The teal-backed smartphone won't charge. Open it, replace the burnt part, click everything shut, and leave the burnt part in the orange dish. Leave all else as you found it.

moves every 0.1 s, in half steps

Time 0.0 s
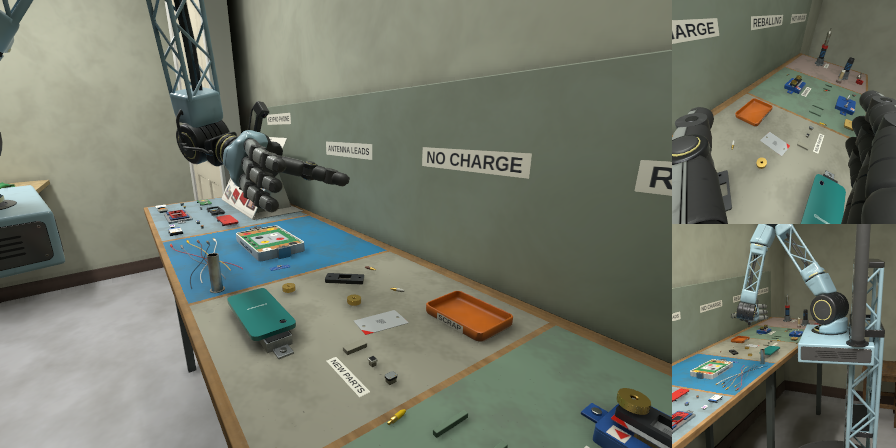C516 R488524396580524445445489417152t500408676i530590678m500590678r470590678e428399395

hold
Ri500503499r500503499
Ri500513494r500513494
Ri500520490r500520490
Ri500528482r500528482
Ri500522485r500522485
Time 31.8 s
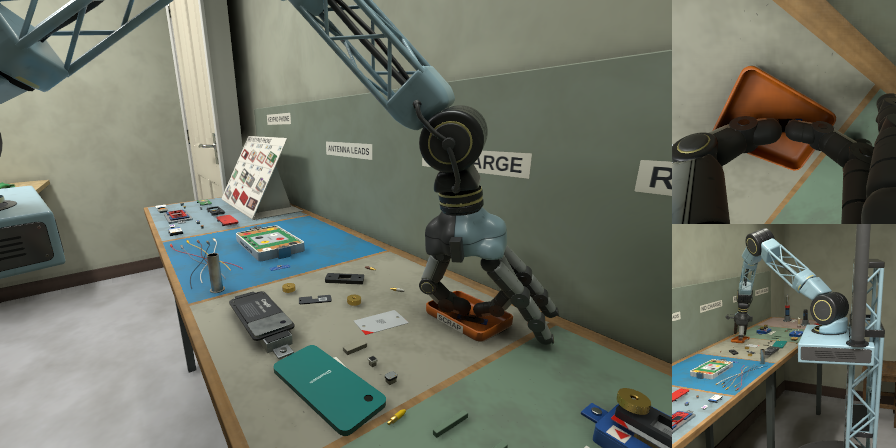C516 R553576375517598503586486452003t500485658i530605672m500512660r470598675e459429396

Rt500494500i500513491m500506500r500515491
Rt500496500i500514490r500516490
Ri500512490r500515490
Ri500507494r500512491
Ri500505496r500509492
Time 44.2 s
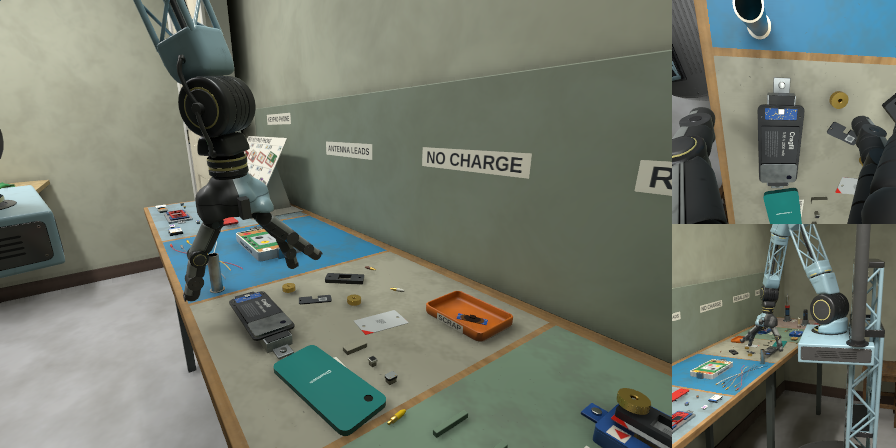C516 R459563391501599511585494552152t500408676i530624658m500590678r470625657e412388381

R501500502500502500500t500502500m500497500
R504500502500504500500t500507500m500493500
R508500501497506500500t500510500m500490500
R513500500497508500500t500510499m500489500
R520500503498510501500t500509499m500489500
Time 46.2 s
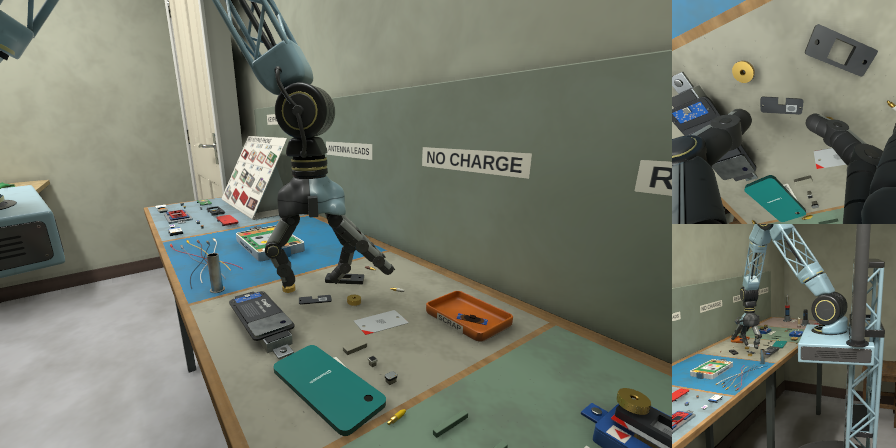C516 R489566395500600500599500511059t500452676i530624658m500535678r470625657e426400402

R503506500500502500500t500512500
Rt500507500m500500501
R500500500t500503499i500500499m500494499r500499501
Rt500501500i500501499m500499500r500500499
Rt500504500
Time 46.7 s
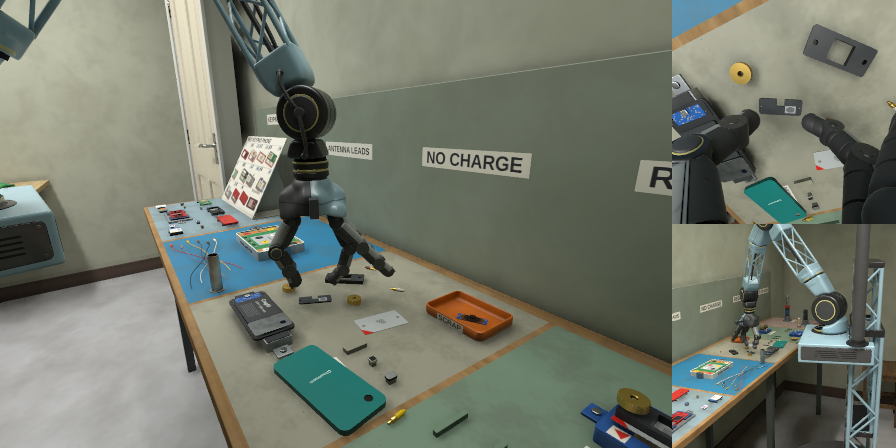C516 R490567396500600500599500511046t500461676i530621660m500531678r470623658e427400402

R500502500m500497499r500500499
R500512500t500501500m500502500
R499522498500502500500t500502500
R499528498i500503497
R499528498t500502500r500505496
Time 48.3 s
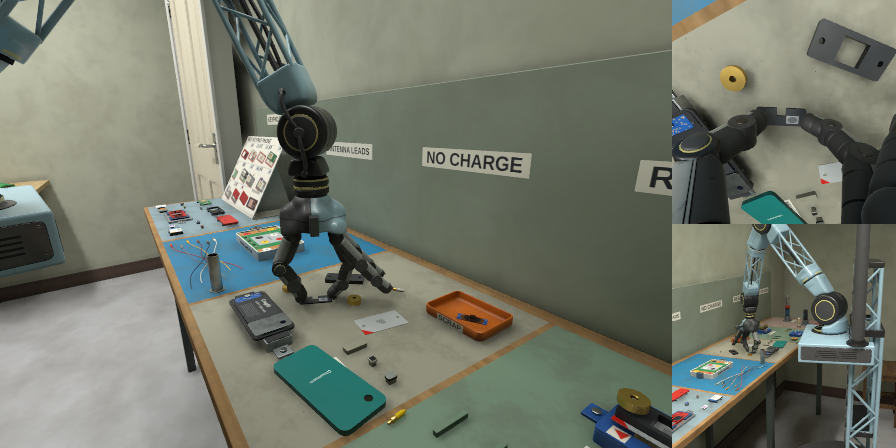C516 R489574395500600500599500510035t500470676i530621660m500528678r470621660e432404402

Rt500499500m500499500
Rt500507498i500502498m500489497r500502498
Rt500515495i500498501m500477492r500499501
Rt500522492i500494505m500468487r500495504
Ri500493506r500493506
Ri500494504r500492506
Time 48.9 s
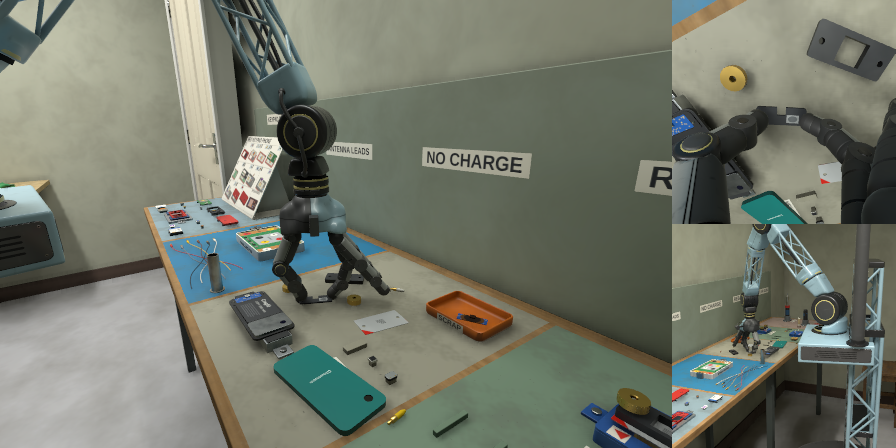C516 R489573395500600500599500510034t500470676i530614666m500528678r470616665e432404402

Ri500495504r500493505
Ri500495503r500495503
R497492500500498500500i500494504
R494474499500496500500
R476458495500488500500i500495503r500503498
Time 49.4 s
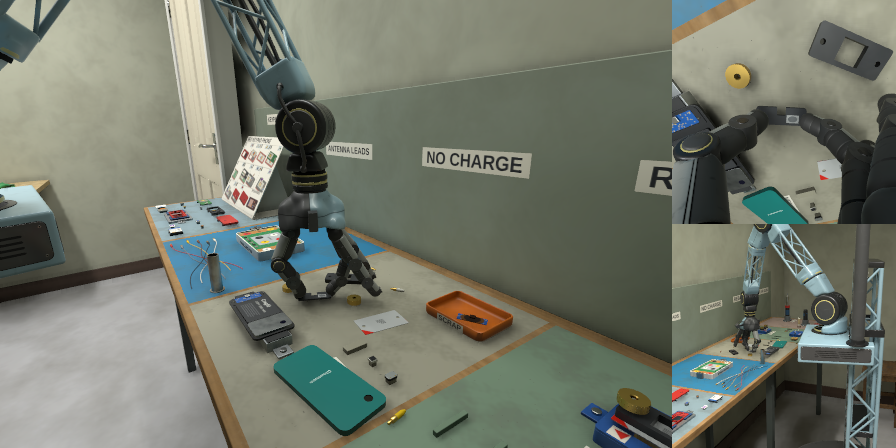C516 R489570395500600500599500512034t500470676i530606672m500528678r470603673e430403402

R448450491500476500500
R421458484500466500500
R403470480500462500500
R402488479498464501500i500498501
R412500483498466501500
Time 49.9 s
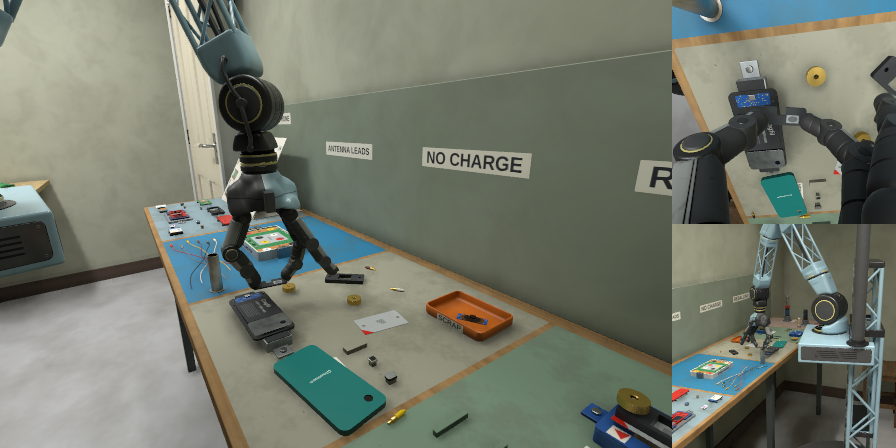C516 R468563391501600500591499541034t500470676i530602673m500528678r470604673e415391394

R435510486498472501500
R461516492501480502500i500498501
R482516496501490502500
hold
hold
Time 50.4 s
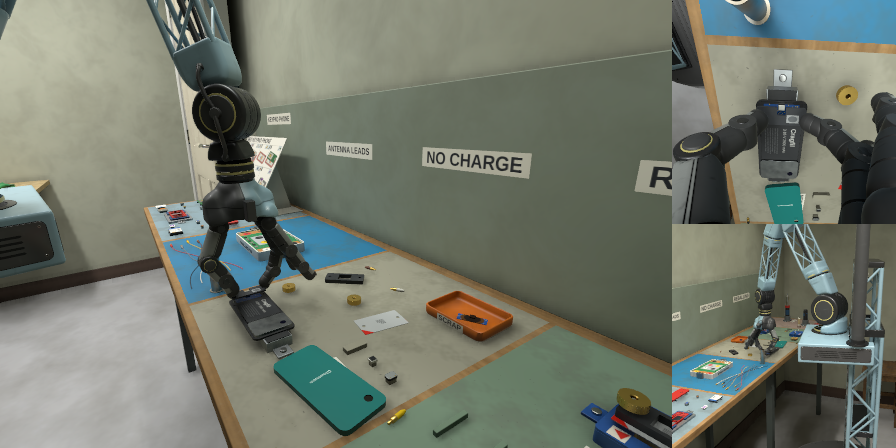C516 R460566390501600500586499552034t500470676i530601674m500528678r470604673e414390390

hold
hold
R500506500498498501500i500498501
R500512500
R501512502
R500508500501500502500
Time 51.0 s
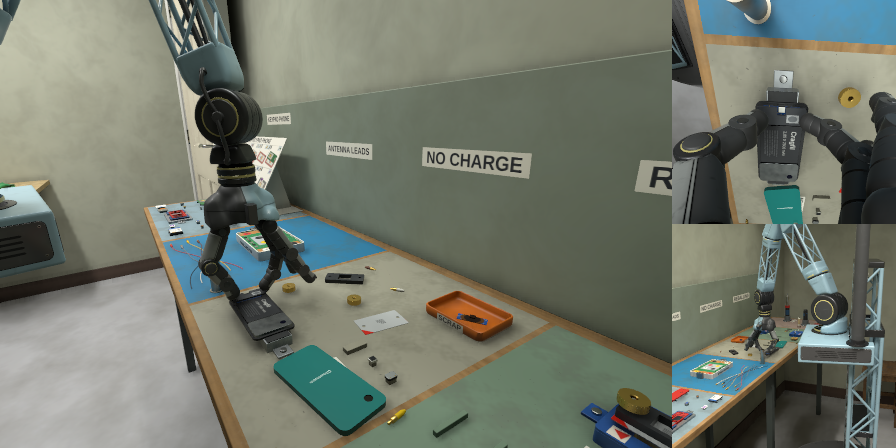C516 R460567390500600499585500552034t500470676i530599675m500528678r470604673e416391391

R500506500
R500508500
R500510500
R500514500
R500518500
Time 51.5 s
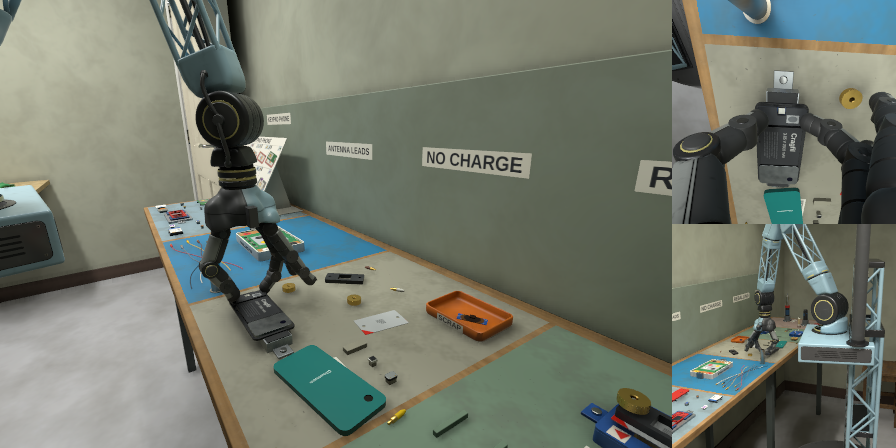C516 R460568390499600500585500552035t500470676i530599675m500528678r470604673e418392391

R500522500
hold
hold
hold
R498510501
R498502501
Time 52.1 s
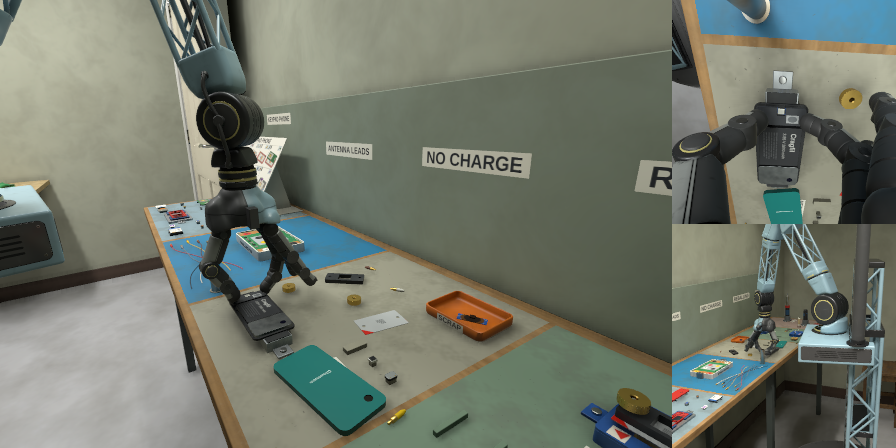C516 R460568390499600500585500552035t500470676i530599675m500528678r470604673e418392391

R497498500
R498496501
hold
R500496500
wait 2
R500500500500500500500
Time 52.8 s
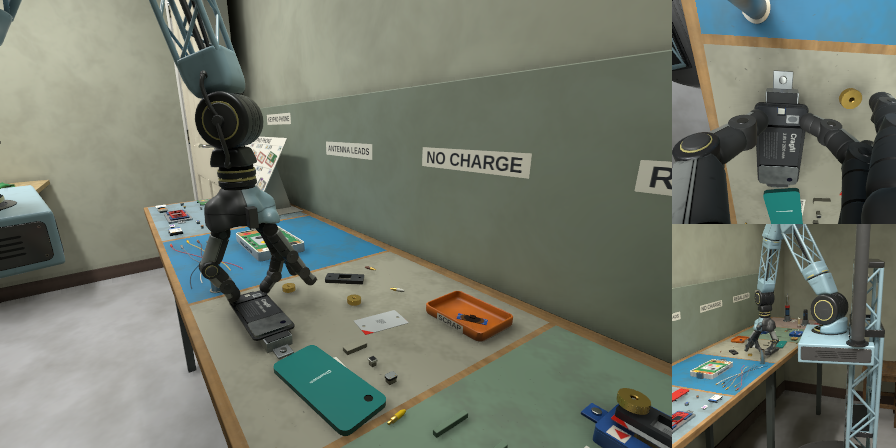C516 R460568390500600500585500552035t500470676i530599675m500528678r470604673e417392390

hold
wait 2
Rt500520493i500501499m500470488r500505496
R500498500t500511496i500509494m500482494r500510493
R498496501t500497499i500516490m500500499r500517487
Rt500490500i500516490m500509500r500516488
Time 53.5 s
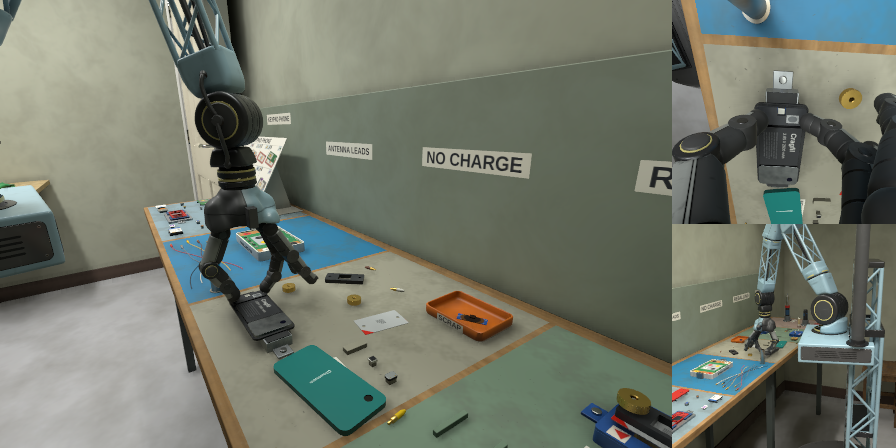C516 R460568390500600500585500552035t500470676i530606671m500528678r470609670e417392390

Rt500489500i500516489m500511500
Ri500513490r500507494
Rt500496500m500504500
Rr500505496
Rr500506495
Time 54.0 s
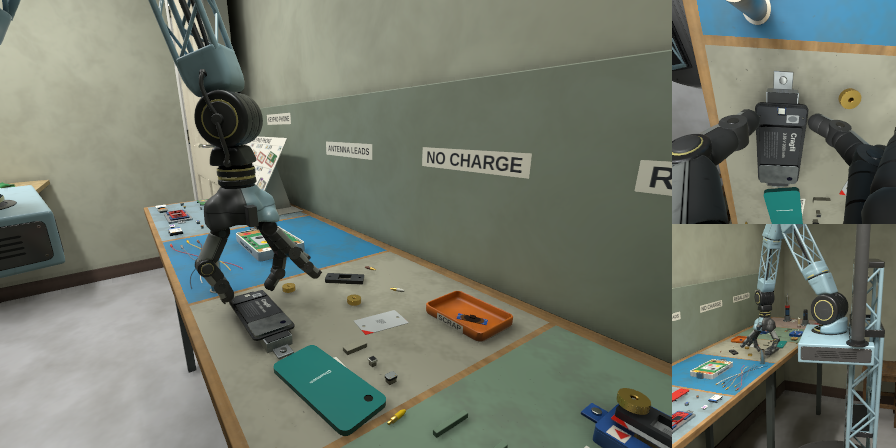C516 R460568390500600500585500552054t500460676i530624657m500538678r470616665e417391390

hold
Rr500505496
Rr500505496
Rr500505496
Rr500503497
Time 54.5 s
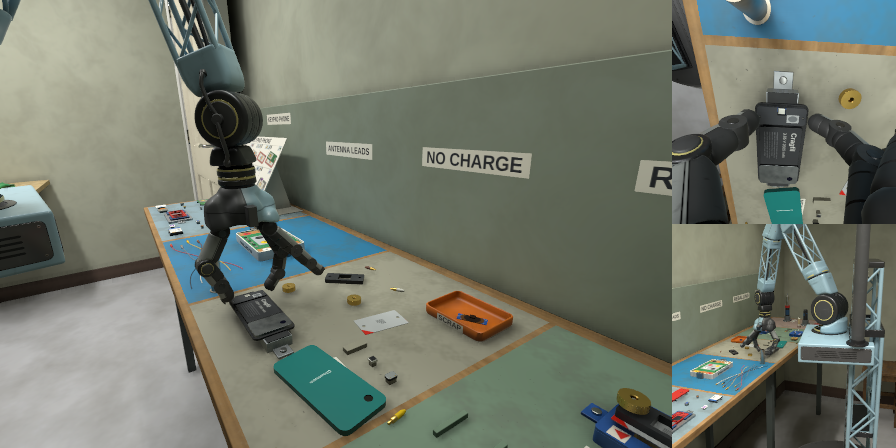C516 R460568390500600500585500552054t500460676i530625657m500538678r470622659e417391390

hold
R502498499r500502498
R502484499
R502466496502498499500
R508450484504496489500
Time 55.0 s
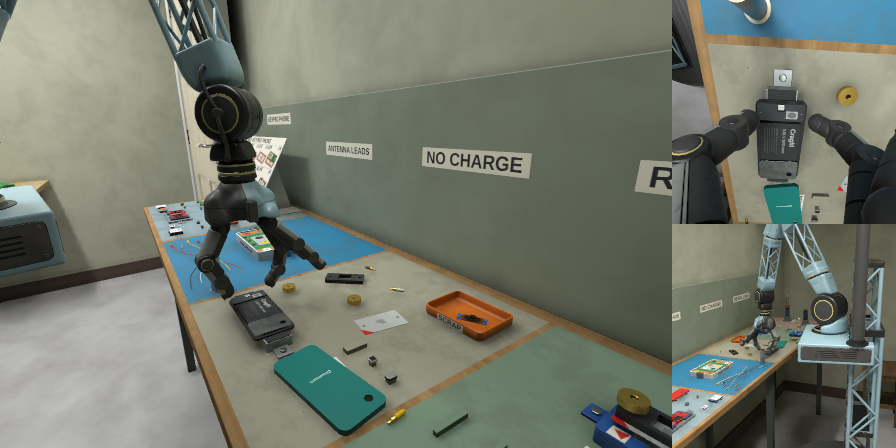C516 R460565390500600501585500553054t500460676i530625657m500538678r470625657e414390389

R519444468509496478500
R526454461506496475500
R526470461503498478500e461482462
R525482466502496479500e475490474
R525482464500496480500
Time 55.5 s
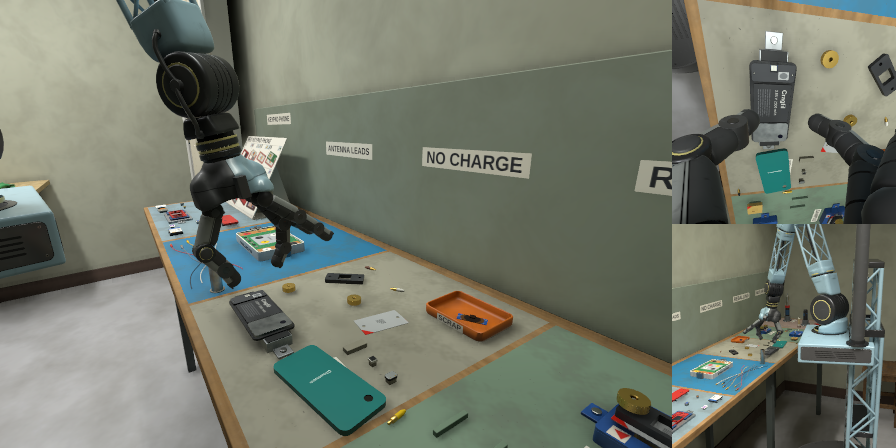C516 R466555381519598505581482555054t500460676i530625657m500538678r470625657e402383378

R538482447498496481500e491494464
R553484428495496484500e504500462
R565490414493494488500e521506462
R566496411492494493500e535512466
R568506414495494506500e554522479
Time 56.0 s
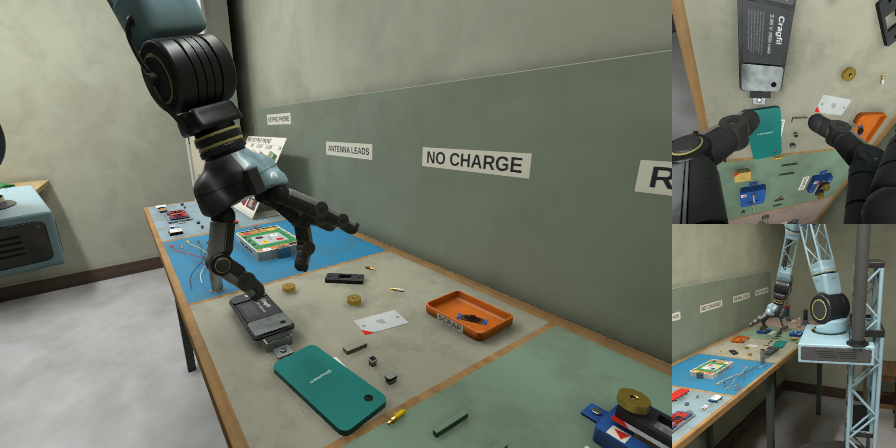C516 R480551363530595503576474560054t500460676i530625657m500538678r470625657e404384369

R566514418498494517500e572532493
R559520428503492528500e584540499
R547522442508492531500e589546498
R536524455511494534500e588550494
R530526463512496536500
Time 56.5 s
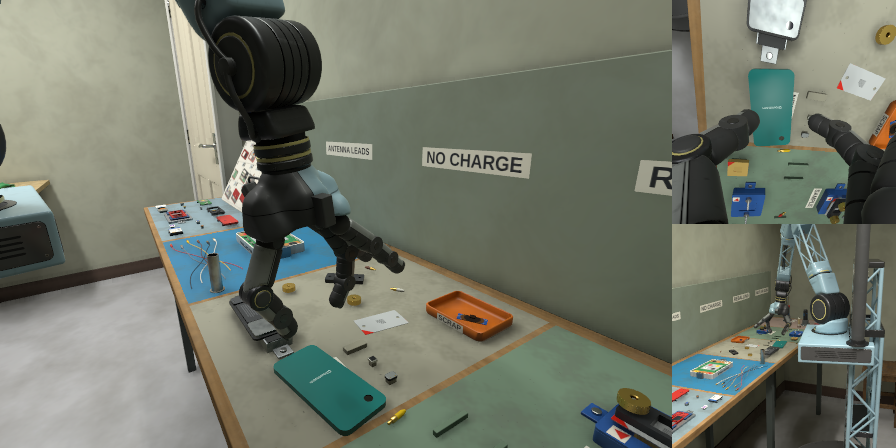C516 R493556346507599509576489564054t500460676i530625657m500538678r470625657e425394367

R524528469514496535500
R519530476514496529500
R514532485511496522500
R508532491508498514500
R505524496503498508500
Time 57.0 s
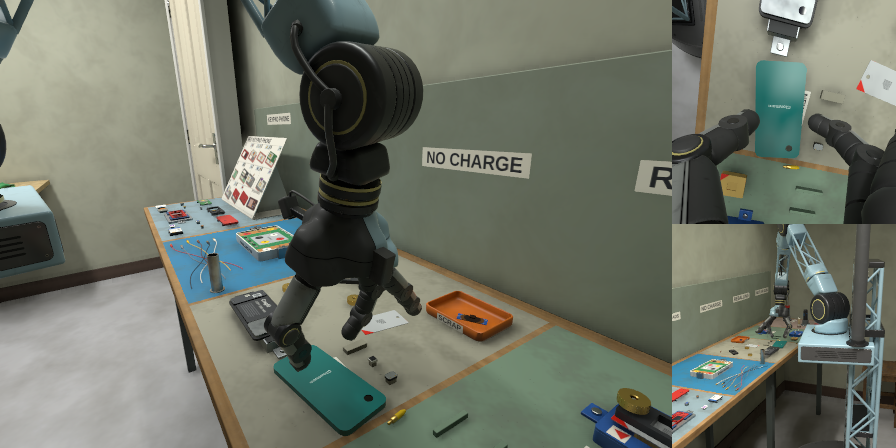C516 R496564341484597519575500566054t500460676i530625657m500538678r470625657e442407361

R502510499502500503500
R500500500
hold
hold
R497512500499500498500
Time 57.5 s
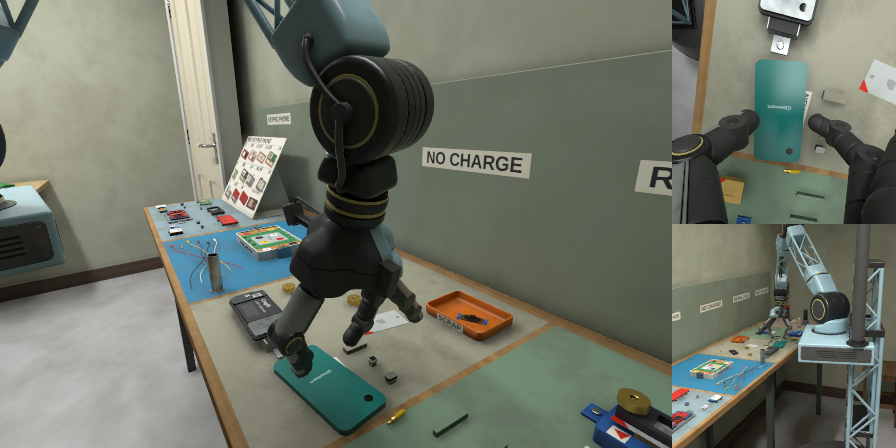C516 R497565341482596520575500566054t500460676i530625657m500538678r470625657e444409361

R496524498499502498500
R496532498
R499530498
R499522498
R500514500
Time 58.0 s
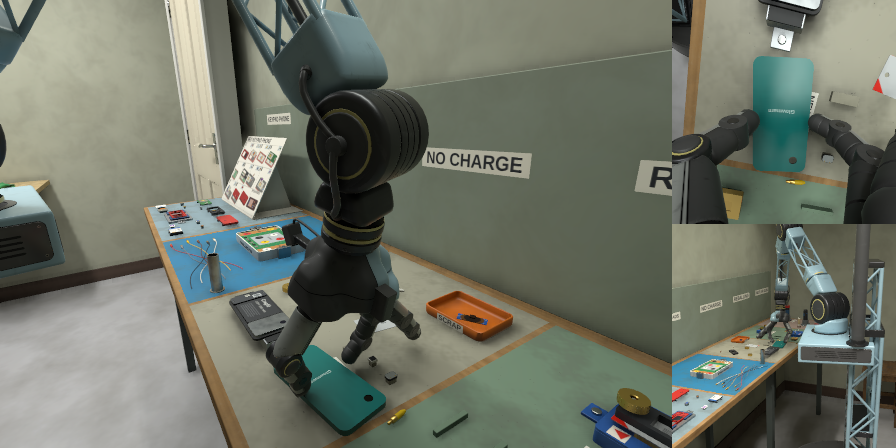C516 R496572340483597519575500566054t500460676i530625657m500538678r470625657e447412359

hold
hold
hold
hold
R500502500
hold
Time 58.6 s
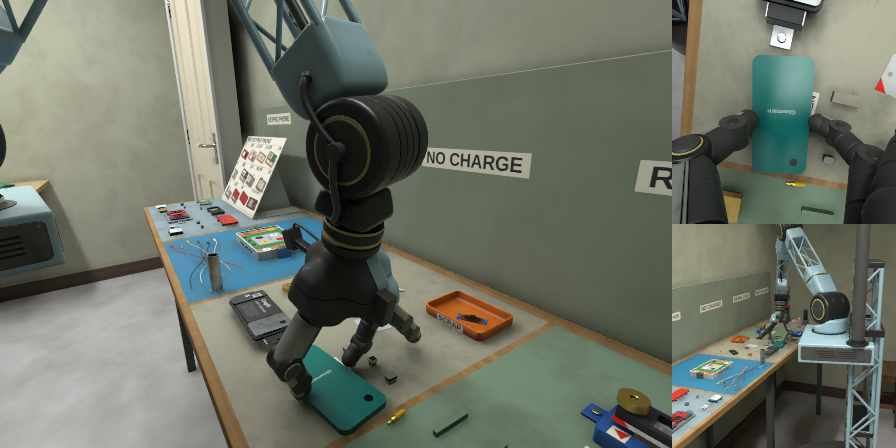C516 R496573340483597519575500566054t500460676i530625657m500538678r470625657e448412359

R500502500
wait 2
Rt500503500m500497500
Rt500506500m500494500
Rm500490500
Rm500495500
Rt500504500m500495500
Rm500494499r500499501
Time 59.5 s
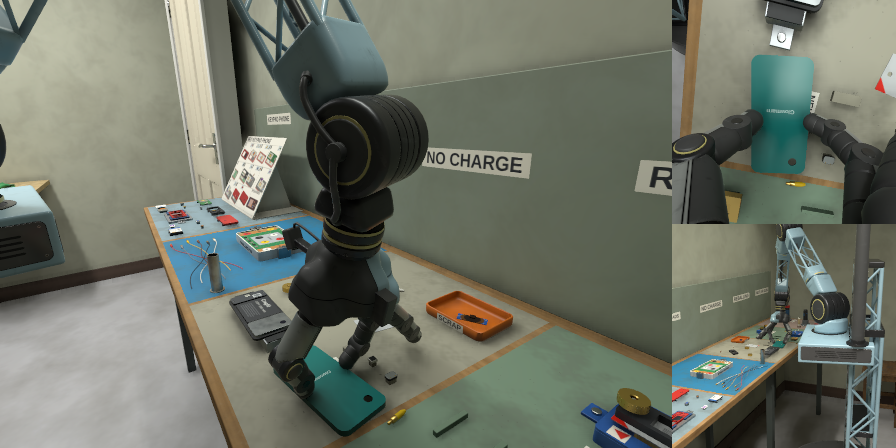C516 R496572340483597519575500566044t500465676i530625657m500532678r470625657e448412359

Rt500513497i500497503m500480494r500494505
Rt500522493i500493506m500466487r500493506
Rt500525491i500491508m500462484r500493506
Ri500492507r500492506
Ri500492506r500492506
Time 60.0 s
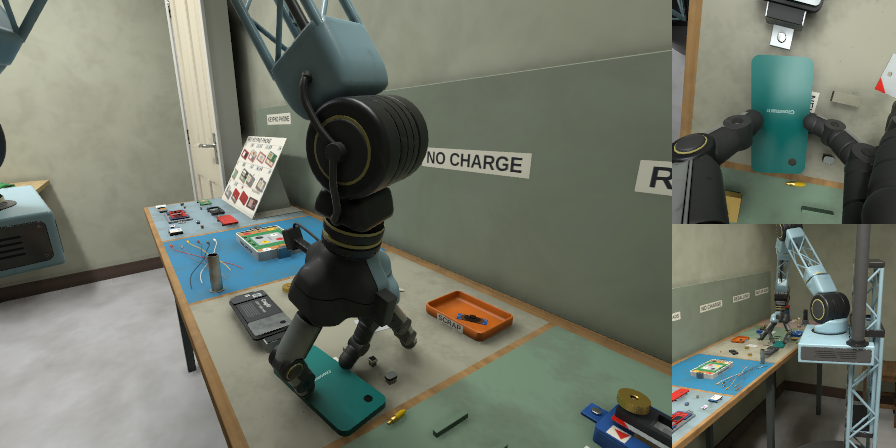C516 R496572340483597519575500566044t500465676i530616665m500532678r470615665e448412359

Ri500492506r500492506
Ri500494504r500492505
R498500501i500495503r500492505
R497482502499502498500
R493462508498502494500i500496502r500493504
